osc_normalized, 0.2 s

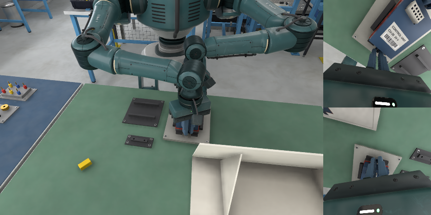R 481 0 892, 1 0 -100, 26 -97 0, 8. L 345 29 893, 0 0 -100, 25 -97 0, 8. Base. Camera 910 -94 1400, -73 2 -68, 6 100 -3

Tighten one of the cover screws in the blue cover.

[0.004, -0.017, 0.000, -0.002, 0.000, -0.691, 1.00, -0.002, 0.021, 0.000, 0.000, 0.000, -0.695, 1.00, 0.000, 0.000, 0.000]
